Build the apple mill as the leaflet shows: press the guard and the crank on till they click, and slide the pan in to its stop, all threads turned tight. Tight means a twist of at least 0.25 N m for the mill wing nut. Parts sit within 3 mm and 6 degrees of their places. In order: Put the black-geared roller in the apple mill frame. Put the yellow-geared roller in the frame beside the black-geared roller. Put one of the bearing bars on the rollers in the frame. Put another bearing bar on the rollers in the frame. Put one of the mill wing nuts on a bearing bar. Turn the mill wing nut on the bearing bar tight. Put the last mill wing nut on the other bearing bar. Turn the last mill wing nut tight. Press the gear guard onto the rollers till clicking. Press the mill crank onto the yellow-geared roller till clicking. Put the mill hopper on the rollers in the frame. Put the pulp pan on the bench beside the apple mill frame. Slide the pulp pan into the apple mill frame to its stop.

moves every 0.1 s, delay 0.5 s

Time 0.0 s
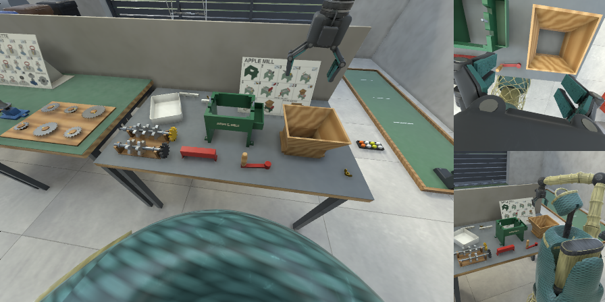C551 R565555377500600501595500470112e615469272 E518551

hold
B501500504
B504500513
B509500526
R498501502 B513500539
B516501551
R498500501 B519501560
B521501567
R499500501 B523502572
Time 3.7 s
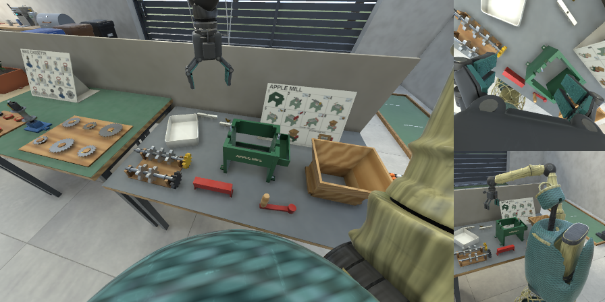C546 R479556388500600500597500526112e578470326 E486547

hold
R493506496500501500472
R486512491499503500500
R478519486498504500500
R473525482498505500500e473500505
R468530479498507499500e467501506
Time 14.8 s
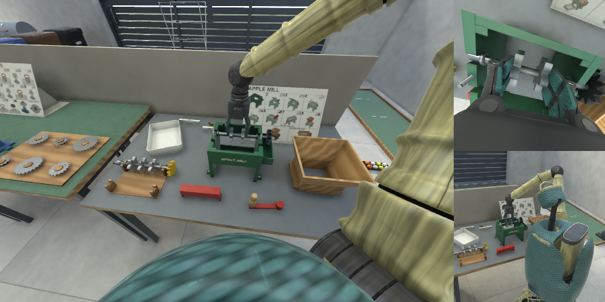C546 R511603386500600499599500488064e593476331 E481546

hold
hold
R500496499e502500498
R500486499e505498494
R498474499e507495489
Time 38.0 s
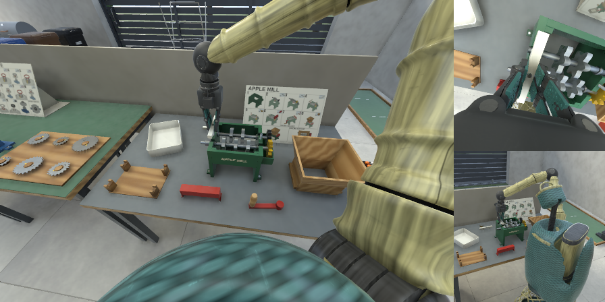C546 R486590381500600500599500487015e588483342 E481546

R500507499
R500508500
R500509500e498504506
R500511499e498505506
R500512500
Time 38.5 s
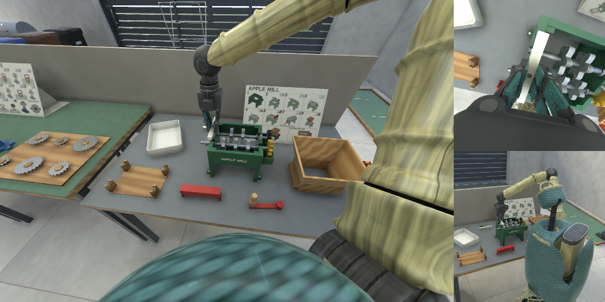C546 R485592381500600500599500487015e588483342 E481546

R500510500
R499506499
hold
hold
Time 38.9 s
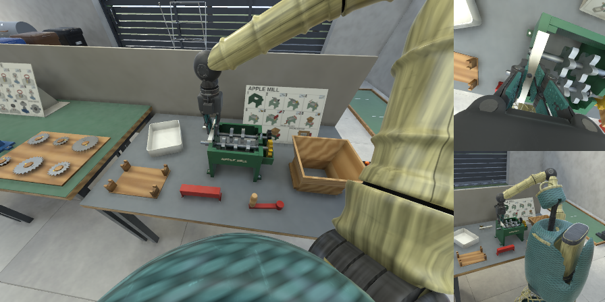C546 R485595381500600500599500487015e587484344 E481546

R500501499500500500519
hold
hold
hold
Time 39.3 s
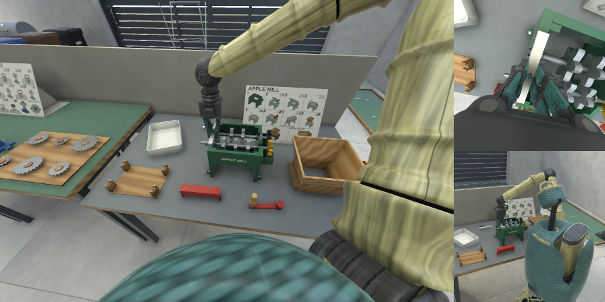C546 R485599381500600500599500487015e585485345 E481546

R500498500
R500490500
R499481501500502499500
R499473506500506499500e503493492
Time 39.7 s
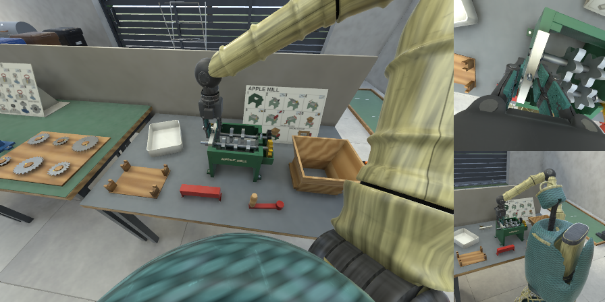C546 R485600381500600500599500488034e586485345 E481546

R498470512500510500500e503494492
R498479520500514500500e496494496
R497490526500516500500e488496501
R496500531500518500500e484499505
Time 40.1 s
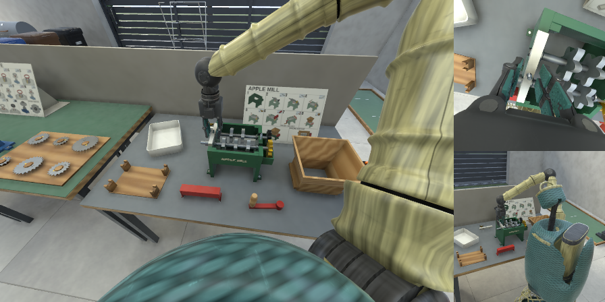C546 R486598381500600500599500487034e586485344 E481546

R497504532500518500500e483501507
R497505532501518500500e482502508
R497505531501519500500e482503509
R497506531501518500500e481503509
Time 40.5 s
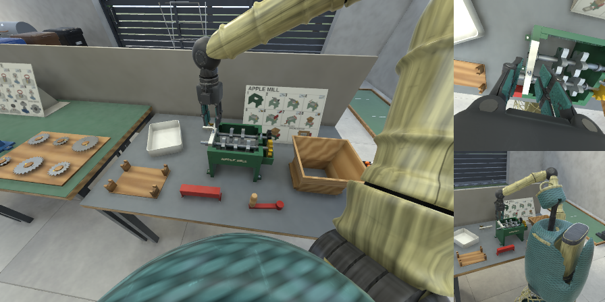C546 R485587386500600500596500473034e586482341 E481546

R497506532501518500500e481504509
R497506532500518500500e480505509
R497505531500518500500e481506509
R497506530501518500500e481506510
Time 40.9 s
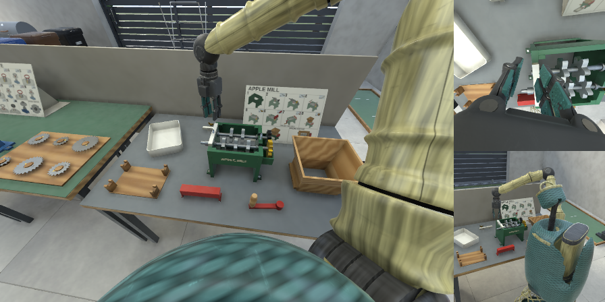C546 R484588400500600500586500448034e579482344 E481546

R497508530501518499500e480507510
R497511530501518500500e480509511
R497514529501518500500e481511512
R498517527501518500500e481512512
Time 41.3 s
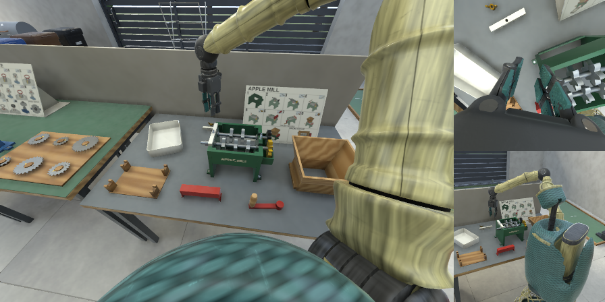C546 R482590414500600499568499427034e570484348 E481546

R498521526501518500500e480513513
R497527524501518500500e480516514
R498531522501518500500e480517514
R498536517501516500500e482519514
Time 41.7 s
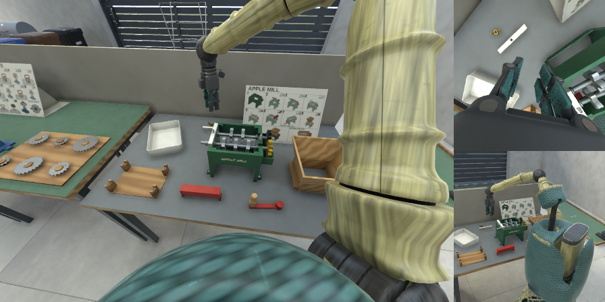C546 R481594427500600499545499411034e562488353 E481546

R499538513500514500500e484519514
R499537508501511500500e487517512
R500532504501508500500
R500527501501506500500
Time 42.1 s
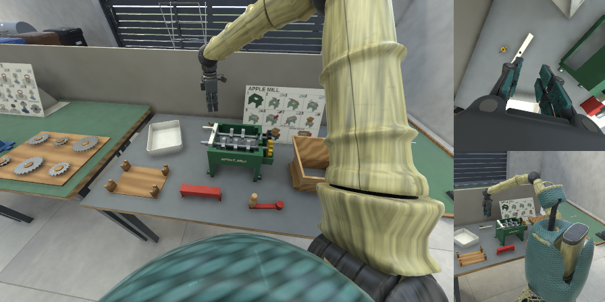C546 R480603439500600499519499402034e553494359 E481546

R500521500501504500500
R500516499500503500500
R500510499
R500505499
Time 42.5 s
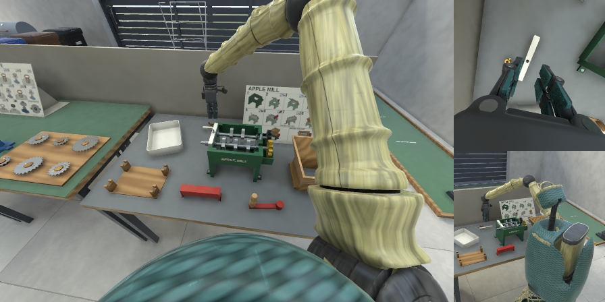C546 R479620445501600499497499400034e546503365 E481546

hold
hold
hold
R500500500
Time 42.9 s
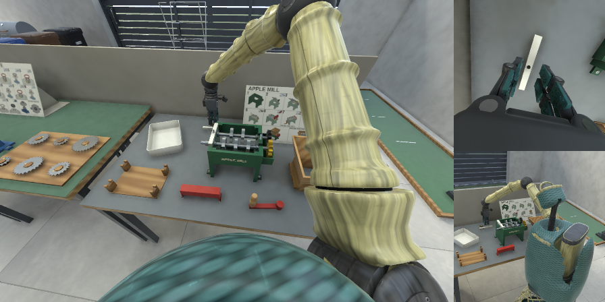C546 R479629446500600499490500401034e543507367 E481546

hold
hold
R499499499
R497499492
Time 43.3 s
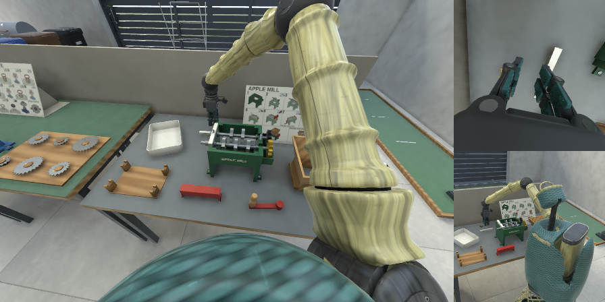C546 R479631446500600500490500401034e542507368 E481546

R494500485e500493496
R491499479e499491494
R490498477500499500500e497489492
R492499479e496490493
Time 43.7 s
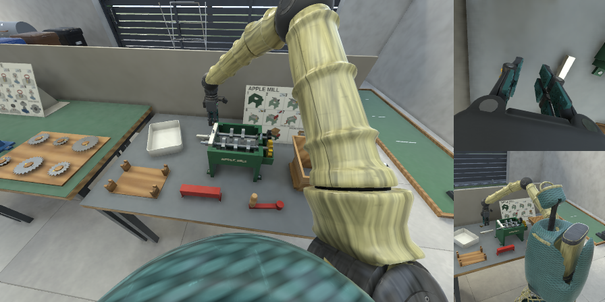C546 R479631446500600500490500401034e542507368 E481546

R493499482e497492495
R495500487
R496500491
R498500495
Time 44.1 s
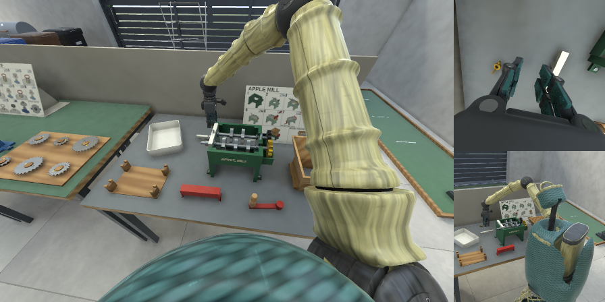C546 R477631440500600500490500401034e542504366 E481546

hold
hold
hold
hold
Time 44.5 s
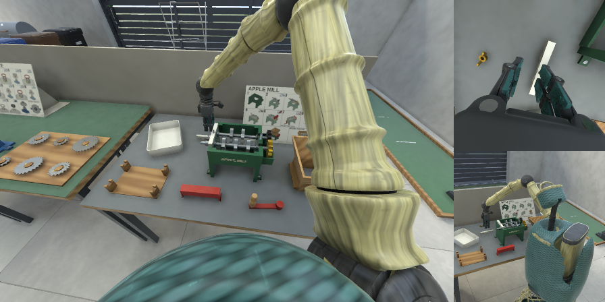C546 R474631432500600500490500400034e540501363 E481546

R498505494
R496511489
R496517488
R497519489
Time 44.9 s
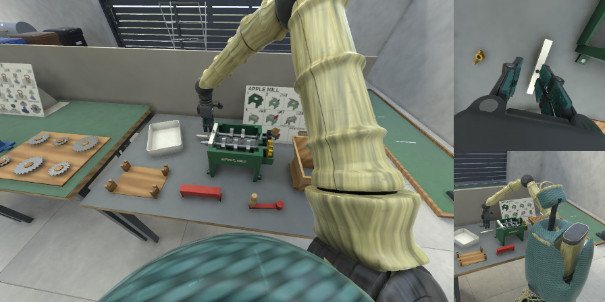C546 R473631431500600500490500400034e540500363 E481546

R498518493
R499514497e497507504
R499508499e500505503
Re501502501
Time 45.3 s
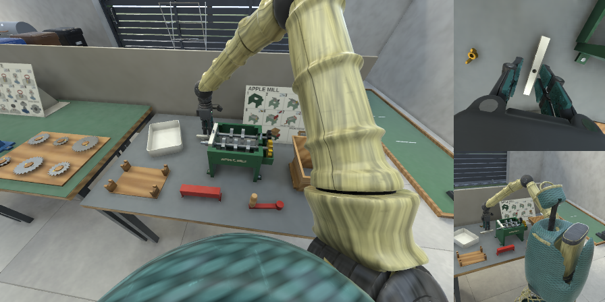C546 R472634428500600500491500400034e539500363 E481546

hold
R500499500500500500466
hold
hold
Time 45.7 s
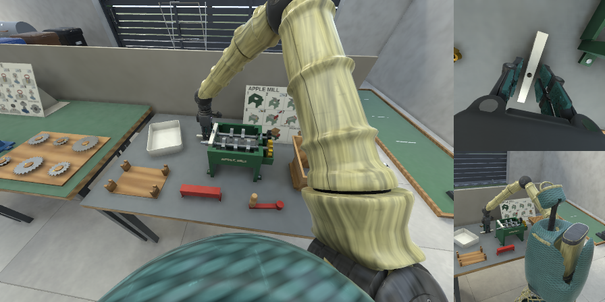C546 R472641426500600499490500400034e536503364 E481546

R500500499
R500499499
R500492500
R500483500
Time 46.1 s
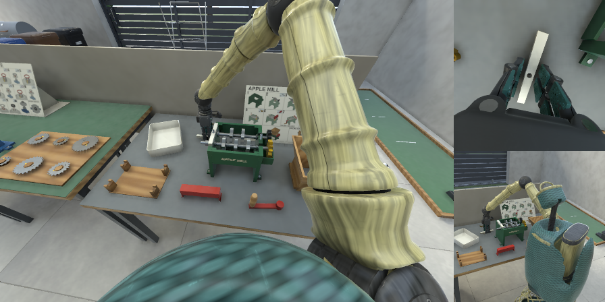C546 R472641426500600499490500400022e536503364 E481546

R499474499
R499470500e508486491
R500474500e508489493
R500481500e506492495
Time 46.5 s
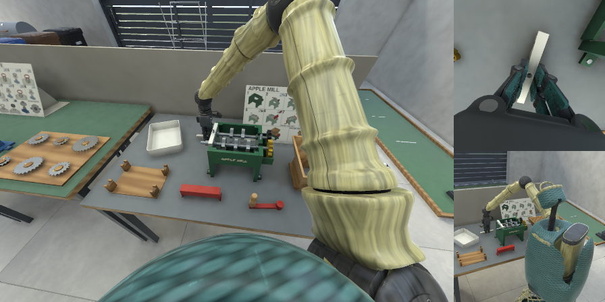C546 R472641425500600499490499400015e536503364 E481546

R500491500
hold
R500500500
hold
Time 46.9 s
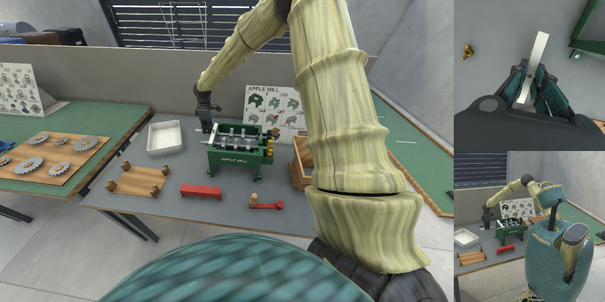C546 R472630426500600500491500400015e538498361 E481546

R500497500
R500490500500498500500
R500481500500496500500
R501469499500494500500
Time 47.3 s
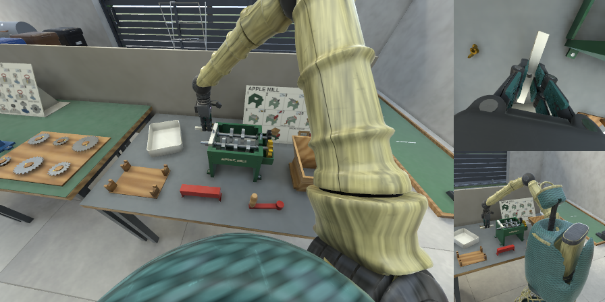C546 R472627426500600499490499400015e540496360 E481546

R502461497500492500500e516485488
R506455493500489500500e523483486
R512453490500485499500e529481484
R517455486500483500500
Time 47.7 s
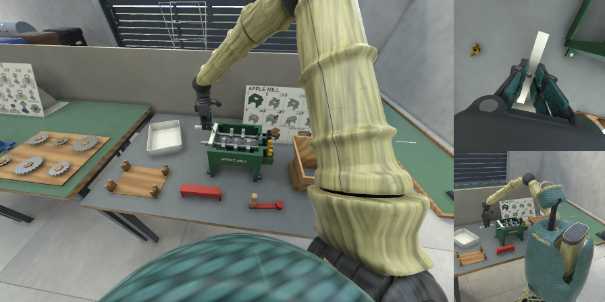C546 R472624426500600499493499400015e541495359 E481546

R521463483499482500500
R524470480499482499500
R526476478499482499500e539491484
R527482476499481500500e542495486
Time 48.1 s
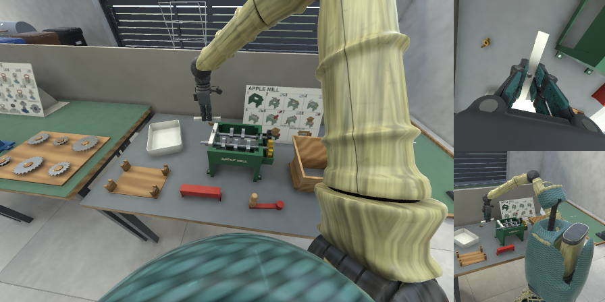C546 R474606424500600500507500400015e548488354 E481546

R530486476499481500500e542496485
R531489475499482500500e542497484
R530491474500482499500e542500484
R530492474500481499500
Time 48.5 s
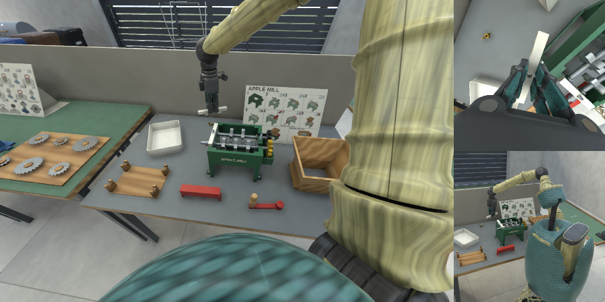C546 R484591416501600501534500406015e562480346 E481546

R531492474499481499500
R531492474499482500500e543506483
R531492474499482500500e544509482
R532492474499482499500e543511481
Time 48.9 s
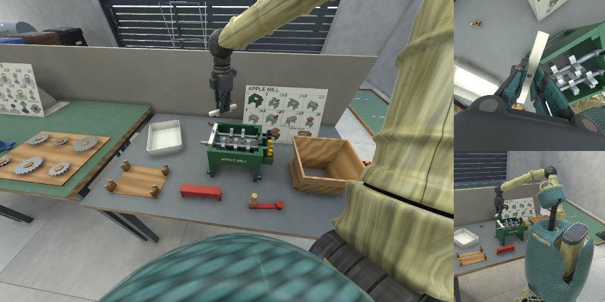C546 R497585405500600501559500419015e581478339 E481546

R531492474499482499500e542513481
R530492475500482499500e542515481
R529492476500482499500e546526486
R527494477499483499500e550540495
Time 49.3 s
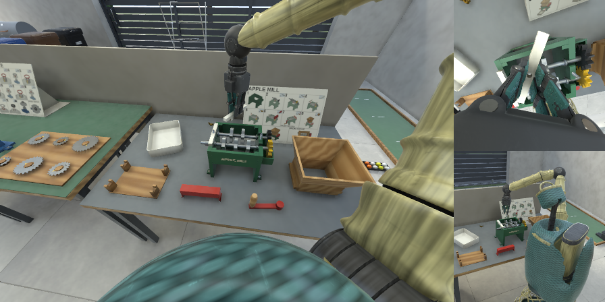C546 R511582394500600501579501439015e600480331 E481546

R524497480499485499500e547548502
R518505485499488500500e536545506
R512512489499490500500e525539509
R505516494499493499500e516532512
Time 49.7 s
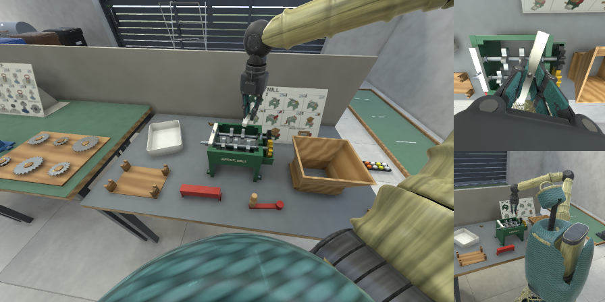C546 R524578383501600502593500463015e620486323 E481546

R501517498e509527513
R500517500500499500500e504518510
R500515500
R499512499
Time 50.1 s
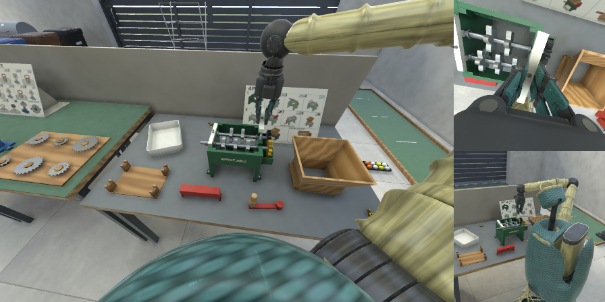C546 R534578375500600501599500483015e639504322 E481546

R499509499
R499505500
R500502500
hold
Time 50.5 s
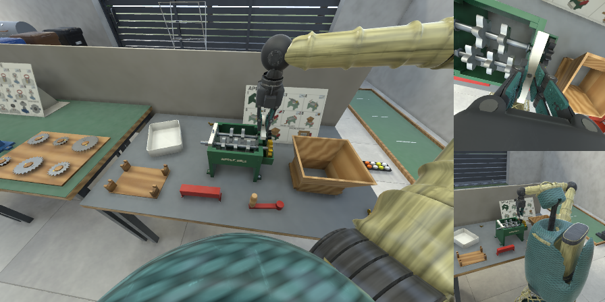C546 R535586375501600501599499488015e644516326 E481546

hold
hold
R500503500
R501507501
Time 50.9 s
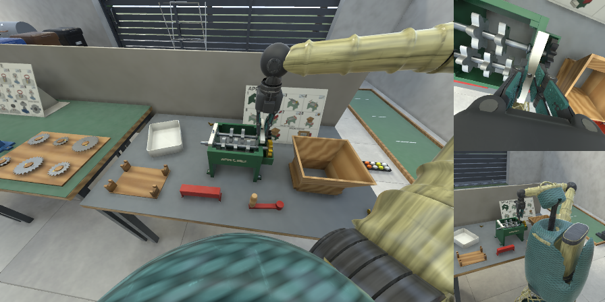C546 R535589375501600501599500488015e644517327 E481546

R501508501
R500506500
R499506499
R499507499
R500509500
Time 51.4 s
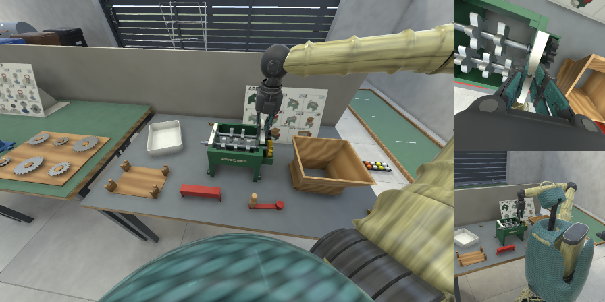C546 R535590375501600501599500488015e645517328 E481546

R500511500e501506503
R500511499e500506504
R500510499e500504503
R499506500e500502502
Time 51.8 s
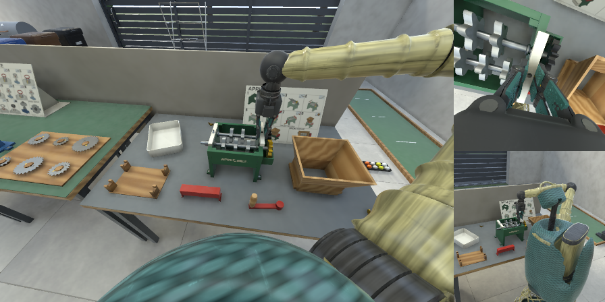C546 R535594375501600501599500488015e645518328 E481546

hold
hold
hold
hold
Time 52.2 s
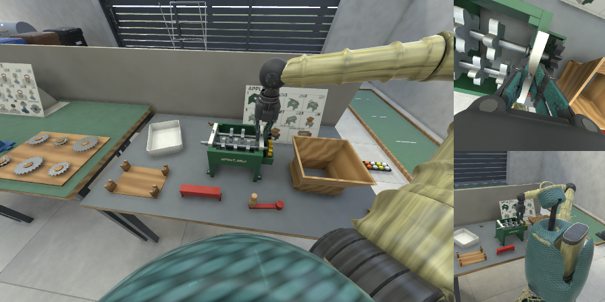C546 R535599375501600501599499488015e645520329 E481546

hold
R500501500
hold
hold
R500501500500500500519
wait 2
R499500499
R499495499
R499486500
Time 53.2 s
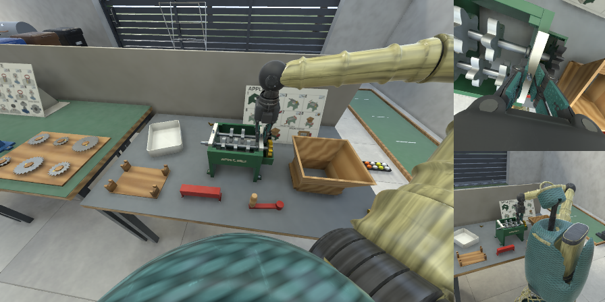C546 R535599375501600501599500488015e645520330 E481546

R503475498
R508467494500499499500e510502488
R517470488500498500500e522524487
R529482483500497500500e533541482
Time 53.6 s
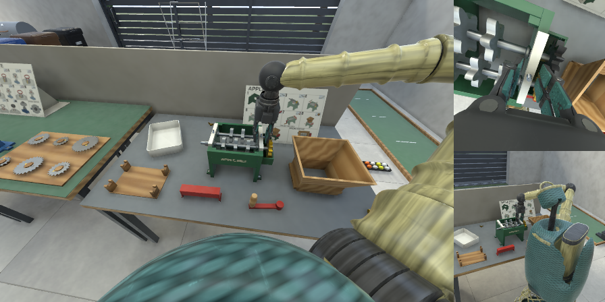C546 R535600375500600501599500488034e645520330 E481546

R539492478500496500500e536550477
R542497474500496499500
R542499473499496499500
R540500474499496499500
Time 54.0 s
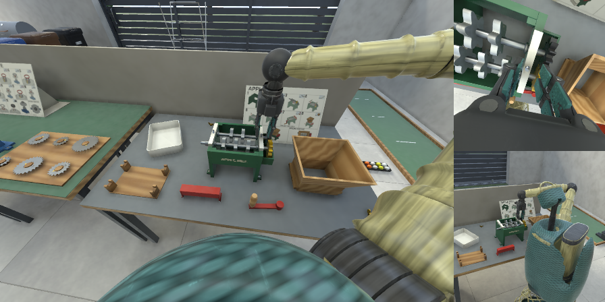C546 R537590374501600501599499488034e647520327 E481546

R538501477499496499500
R528501483499497499500
R515500490
R507500495499499498500
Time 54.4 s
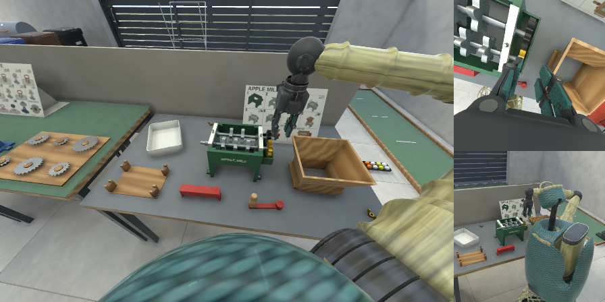C546 R553585365500600502600500494034e662541317 E481546

R504500496
R504500496500499499500
R506500496
R506500496
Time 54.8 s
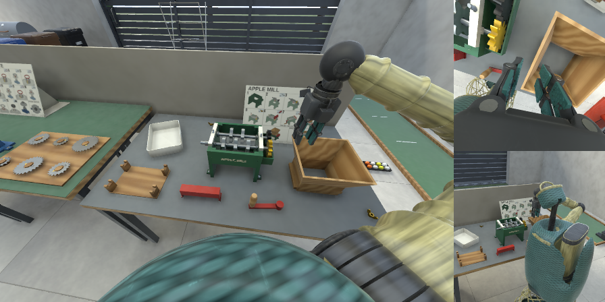C546 R568585355499600502600501499034e671570308 E481546

R505500496
R505500496e502504495
R505499496500499500500e503502493
R506499496e501502494
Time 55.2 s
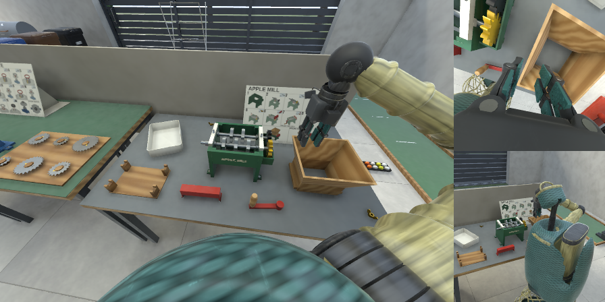C546 R572585353500600501600500500034e672575307 E481546

R506499496
R505500496e502504494
R505500496499499500500e503502493
R505500496e503498492
